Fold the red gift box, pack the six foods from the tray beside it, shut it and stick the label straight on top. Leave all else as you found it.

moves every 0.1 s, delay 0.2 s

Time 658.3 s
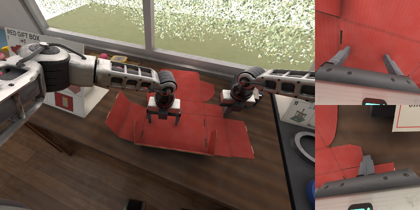C550 R576627342502600509599500484000e604541279 L506627331500600501599500487098e441546313 E508550

R492487502
R490483502
R487479503
R482477504
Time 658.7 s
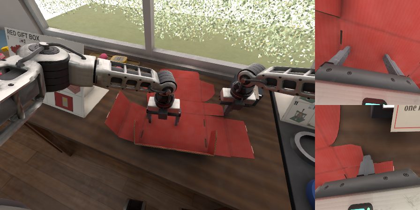C550 R576624342503600509599499484000e604539279 L506627331500600501599500487098e441546313 E508550

R475478505500499503500
R469481506500499504500
R462491507501499505500
R459503507501500507500
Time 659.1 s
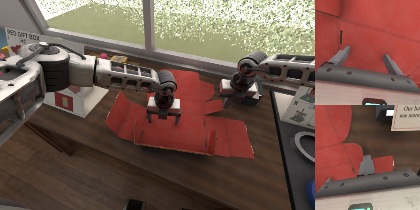C550 R571614343502600509599499484000e604535280 L506627331500600501599500487098e441547314 E508550

R461510507501500507500
R465509506501500507500 L500514497
R469515505501500508500
R474521505501500508500
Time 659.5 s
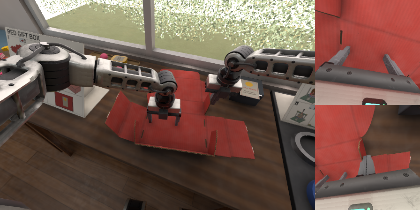C550 R555612346494599511598508484000e598536284 L506627331500600501599500487098e441546313 E508550

R481524504501500506500
R488524503501500505500
R493519502500500504500
R496512501
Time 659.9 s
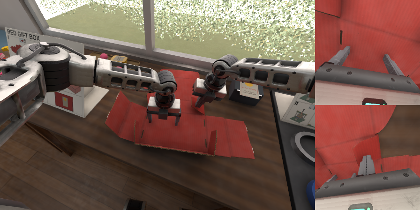C550 R543620347484598512597518484000e593542287 L506627331500600501599500487098e441546313 E508550

R498506501500500501500
hold
hold
R499503501
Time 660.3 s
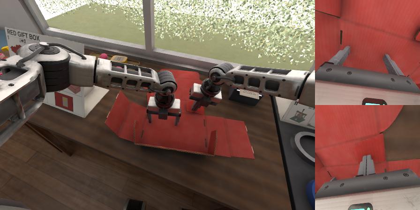C550 R541625348481597512596521484000e592546287 L506627331500600501599500487098e441546314 E508550

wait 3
R501489492498500497500e503486502
R504476482496500493500
R514476475495500491500
R524485470494500491500
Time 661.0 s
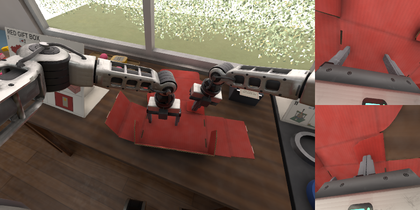C550 R541623346482598511597520484000e592543287 L506627331500600501599500487098e441546313 E508550

R532494469494500491500
R536499470494500492500
R540502473496500495500
R542504476
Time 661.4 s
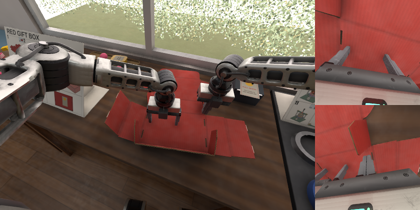C550 R550615334495600504598505483000e600535283 L506626331500600501599500487098e441546314 E508550

R544506479
R544506481
R544506482
R544506482
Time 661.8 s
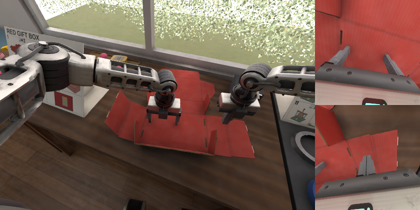C550 R568616323500600501599501483000e612533272 L506626331500600501599500487098e441546314 E508550

R539506484e517497472
R533505487
R524504491
R516503494
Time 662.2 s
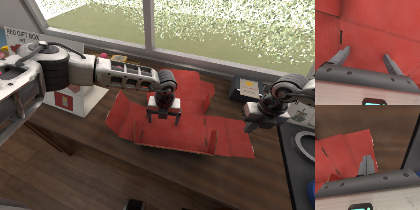C550 R586618314499600501599501483000e621533259 L506626331500600501599500487098e441546314 E508550

R508502498
hold
hold
hold
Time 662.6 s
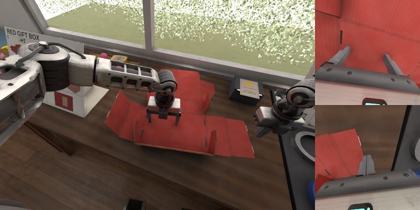C550 R594619311499600501599501483000e624533253 L506627331500600501599500487098e441546314 E508550

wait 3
R500511501
R501521501
R501521501
R499515501
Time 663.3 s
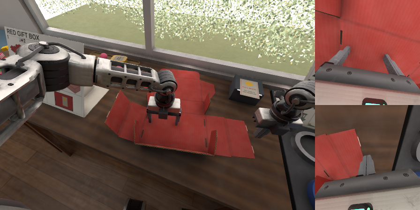C550 R594622311500600501599500483000e623534254 L506627331500600501599500487098e441546314 E508550

R496508502
R494504502
R495501502
R496500501
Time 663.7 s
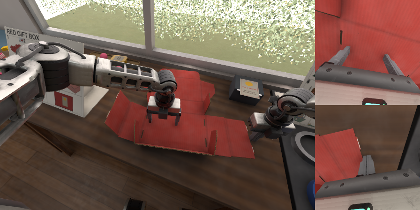C550 R593627312500600501599500483000e622536256 L506627331500600501599500487098e441546314 E508550

R496497501
R496493502
R495489502500499504500
R493486502501499507500
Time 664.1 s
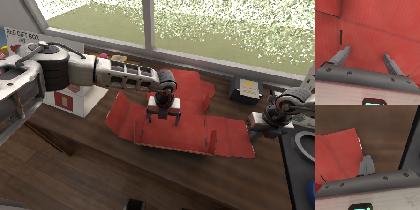C550 R592626312501600501599500483000e622536257 L506627331500600501599500487098e441546313 E508550

R490483502501500512500
R487482503502500516500
R483482503503499519500
R478483504503499519500
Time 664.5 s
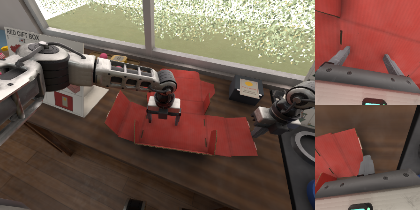C550 R590620312489599502598511483000e624535253 L506627331500600501599500487098e441546314 E508550

R472487505503500518500
R467495506502500515500e499501503
R472507505501500509500
R479517504500500501500
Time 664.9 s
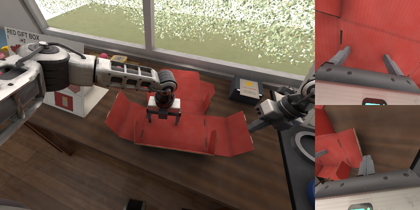C550 R581613314465593507592536485000e626535248 L506627331500600501599500487098e441546314 E508550

R487523502498500493500
R493524501497500487500
R498522501497500484500
R500519501497500482500
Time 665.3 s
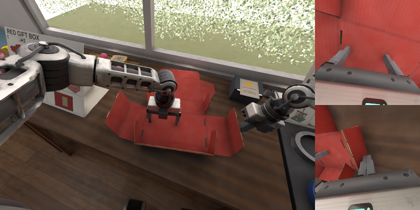C550 R574619315468594506593533484000e623536254 L506626331500600501599500487098e441546314 E508550

R500516500497500482500
R500511501497500483500
R497506502498500489500
R494502503
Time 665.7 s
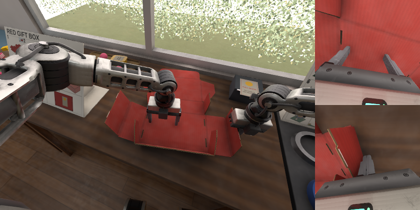C550 R574626314493600502598508484000e618536264 L506626331500600501599500487098e441546314 E508550

R495497502501500503500
R494492502502500508500
R493487503502500514500
R491484503503499518500
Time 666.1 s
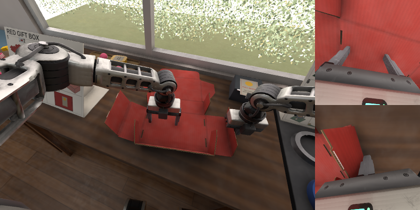C550 R573626315496600501599504483000e615536267 L506626331500600501599500487098e441546313 E508550

R489483503503500519500
R486483503503500519500
R483485504503500520500
R481487504504500520500e505503489
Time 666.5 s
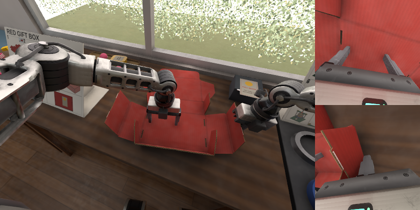C550 R571619315473596505595527484000e620536259 L506626331500600501599500487098e441546314 E508550

R477491505503500518500e502504495
R478494505502500515500
R487497504502500509500
R497499502501501503500
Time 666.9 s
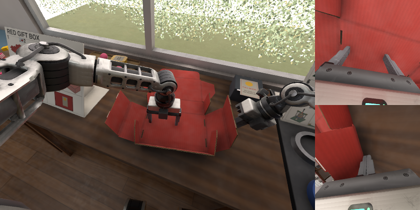C550 R563614316449586509584552486000e623537254 L506626331500600501599500487098e441546314 E508550

R500500501
hold
hold
hold
hold
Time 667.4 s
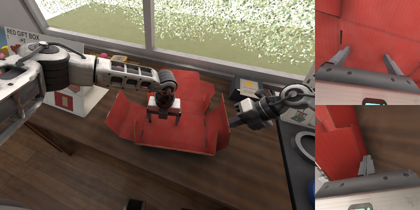C550 R561613317445583510582556486000e623539254 L506626331500600501599500487098e441546313 E508550

R502486501496505496500
R504471500492510492500
R503467501491512491500
R500472501491513491500
R495476502492513491500
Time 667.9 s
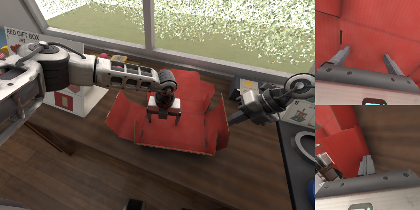C550 R562605317452587509584548475000e623535254 L506626331500600501599500487098e441546314 E508550

R491480503493514491500
R491485505493515492500
R492489507493515493511
R494492511494516494500
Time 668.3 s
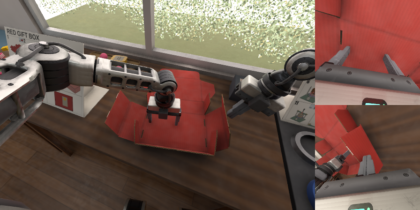C550 R559595317466594507582533453000e622528257 L506626331500600501599500487098e441546314 E508550

R494495514495516495518e488488517
R495498517496517496500
R496500519496517497508
R497501519496517497500
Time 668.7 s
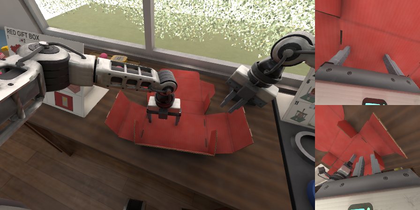C550 R556591322476597506570522432019e617523265 L506627331500600501599500487098e441546313 E508550

R497502518496517496509
R497503519496517496500
R497503520496517496508
R498505519496517496500
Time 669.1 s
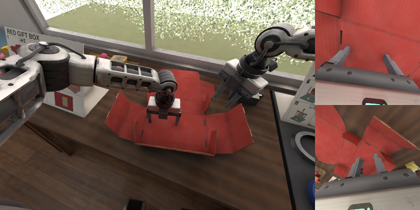C550 R555591330483598506551514415036e611521272 L506627331500600501599500487098e441546314 E508550

R499506518496517496513
R500507517496517496500
R500508516496517496520
R500510514496517496500
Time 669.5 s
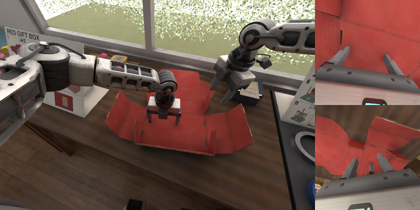C550 R554593337490599503528506404057e603520280 L506627331500600501599500487098e441546313 E508550

R501512513496517496519
R502514514496517496500
R502517514496516497511e480507513
R502522512496513497500
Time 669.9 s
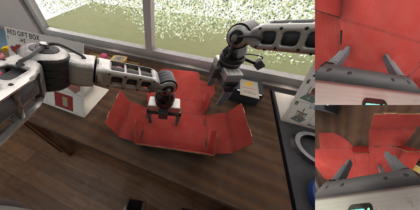C550 R554597343496600498503498400096e596522286 L506627331500600501599500487098e441546313 E508550

R502526509496510498500
R501533503496506499500
R500535499497502500500
R499523495
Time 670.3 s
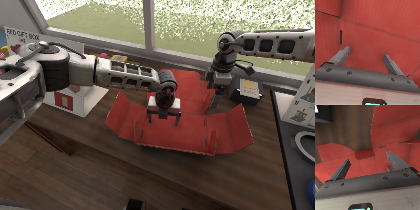C550 R555607347499600492484492402107e587527291 L506627331500600501599500487098e441546313 E508550

R499507492
R499494491499500500500
R499487491497500501500
R498484487496500501500
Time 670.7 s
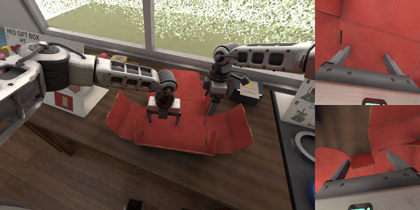C550 R554614344499600491483491402108e586532291 L506627331500600501599500487098e441546314 E508550

R498484483496500501500
R496486479
R496490476496499500500
R495492475495499500500
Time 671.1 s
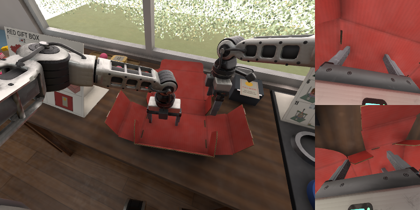C550 R554607338498599487483486402108e590528289 L507627330500600501599500486098e441546314 E508550

R495496474495500501500
R495500472495500501500
R495504471495500501500e508495494
R496509472495499501500
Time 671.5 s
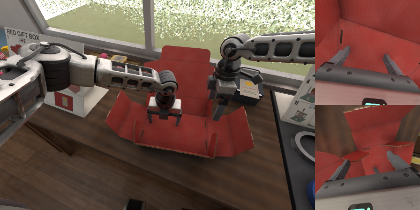C550 R552602329498599485484485403108e595524286 L507627330500600501599500486098e442546314 E508550

R497512473
R500513476496497500500
R502513480499495500500
R502514488505496499503 L497514500
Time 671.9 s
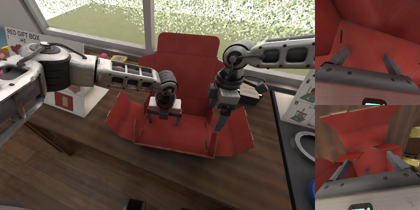C550 R550602319498599484485484402107e599521283 L507627331500600501599500486098e442546314 E508550

R501514496509498499500
R501512502506499499500
R502510504502499500495
R502511505502499500500
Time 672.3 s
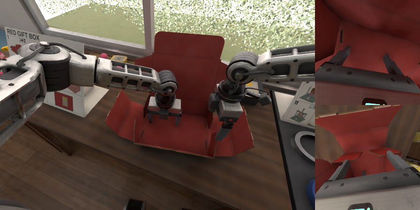C550 R550605315500600496490496401109e603520280 L507626331500600501599500486098e442546314 E508550

R501511505503499501489
R497511505502499504500
R492509506501499508489
R489509507499499511500
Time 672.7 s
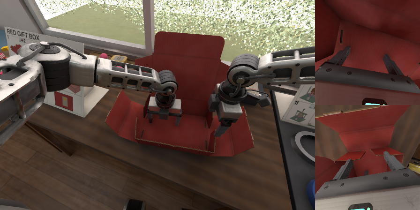C550 R550606317499600502491502400092e604520279 L507626330500600501599500486098e442546314 E508550

R488507507499499512492
R493507505498499508500
R498506502498499503495
L498514500
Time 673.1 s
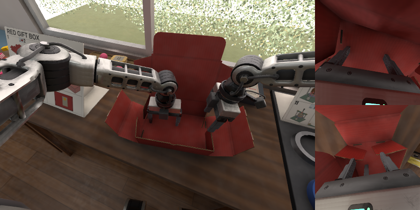C550 R545606320484599503492502400072e606523278 L507626330500600501599500486098e442546314 E508550

hold
hold
L498496499500500500483
R501505500 L497477497500502500460
L496459498500503499500
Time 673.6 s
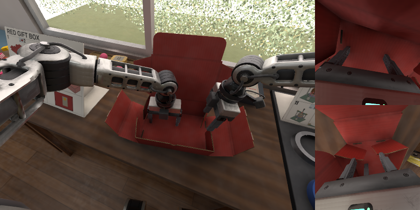C550 R545607320483599503493502400067e606524277 L507626330500600501599500486096e442546314 E508550

L493453498500503499467
L488454497
L483456498500501500480
L475463500499500499500
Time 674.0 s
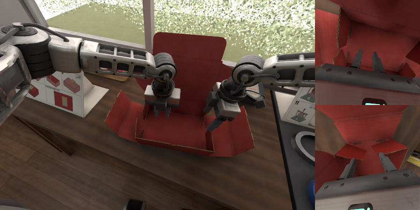C550 R545606319483598503493501400067e607524277 L504609328500600501598500481025e436538314 E508550

L468471501499500496500
L460480503499500494500
L454487506500500493493
L451492507499500492500e448497472
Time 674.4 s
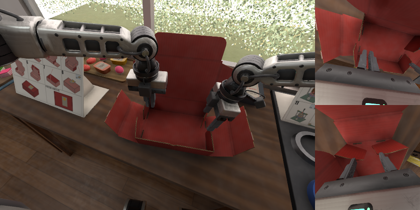C550 R545606319483598503493501400067e607524277 L492594328505600501598495481007e423530311 E508550

L450495507499500492500
L450500508500499491500
L451505508501499490500
L453510509502499490500
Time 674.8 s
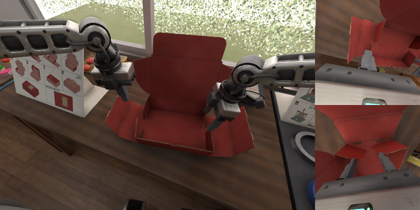C550 R545607319483598503493501400067e607524277 L471591331517599500597483481000e400529300 E508550

L457514509502499491500
L467523507501499491500
L480533504501499490500
L493543502501499490500
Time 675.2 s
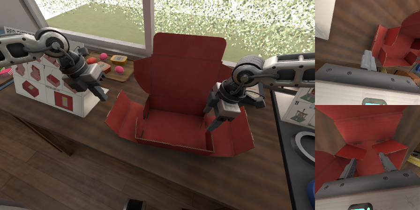C550 R545607319483598503493501400067e607524277 L451596335532595503593469482000e385533284 E508550

L502548500501499491500
L513540498500499494500e506513507
R500505500 L520529496500500497500e509509512
L524523496500500498500
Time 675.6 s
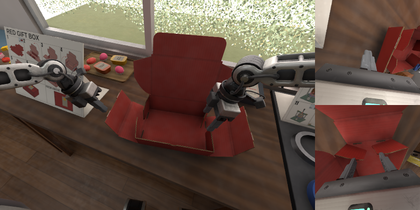C550 R545607319483598503493501400067e607524277 L449614335545589504588456483000e382539280 E508550

R501505500 L524522495500500498500
L525513495499500498500
R501506500 L527500495499500497500
R502509500501501499500 L526487496497501496500
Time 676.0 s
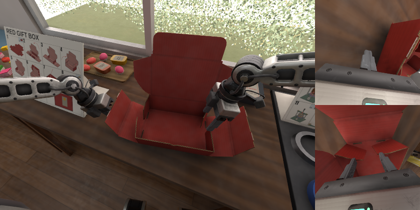C550 R545606319483598503493501400067e606524277 L459623333548588503587453483000e387543285 E508550

R502512500503501499492 L522479497495502495500
R502515500503500499500 L523475497494503495500
R502516500503500500492 L524478496494503496500
R504519499503501499500 L519486497495503497500
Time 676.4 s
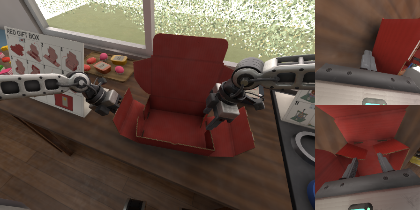C550 R545607320483598507492506400058e607524277 L470617331554584498583447484000e390544288 E508550

R505518500503501499493 L512493499496503497516
R505518499 L505493500497502494500
L503487501497500491516
L508485500498500492500
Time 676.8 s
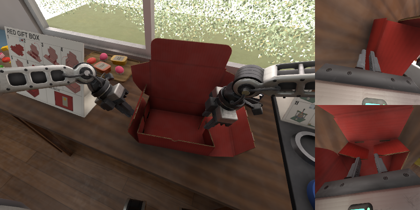C550 R545609321482597515493514401039e608525276 L476611330557581490580442484016e393544292 E508550

L517487498499500495506e503496504
L522493497500500503500
L520500497502500512507
L517507498503500516500
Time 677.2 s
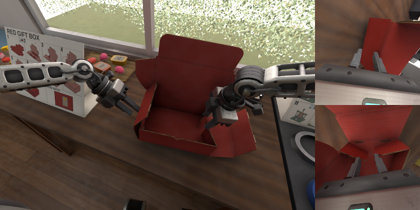C550 R545609321483597515492514401040e608525276 L481606329564576488574435486033e392544291 E508550

R502515498497500499500 L516512498503500518509
R500515497 L517516498503500518500
L516516499504500517504
L511512501505499513500
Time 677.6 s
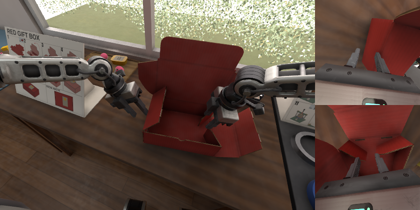C550 R547610322485598516491515402043e608525276 L486610328543590491588456483045e400540299 E508550

L507512500505499509500
L502509501505499509500
L499506500505499509500
L499505500506499508500
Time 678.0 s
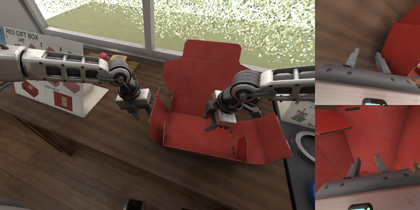C550 R545613320484598513492512401042e607526276 L489614327526597498595474481048e409538305 E508550

L499505501507499507495
L499504500507499507500
R500500500 L499505500508499507500
R500497500 L499506500512499507500
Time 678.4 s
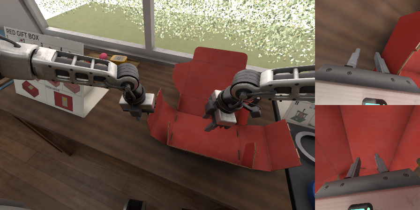C550 R545613320484598513492512401042e607526276 L488616328514599508597487481043e414537308 E508550

R500493500 L499507500515499506492
R500491500 L498508500516500502500
R501492500 L497509500514500499490
R500495500 L496508500510500498500e497506498
